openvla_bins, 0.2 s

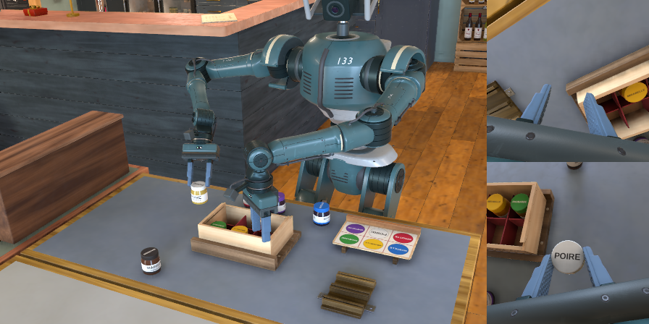R -139 65 1678, -6 98 -21, -98 -2 18, 46. L 45 176 1360, 5 92 39, -38 -34 86, 50. Base. Camera 840, -5 -92 -40

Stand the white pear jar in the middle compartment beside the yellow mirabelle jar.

151 116 101 129 130 129 79 128 128 128 128 128 128 116 128 128 128
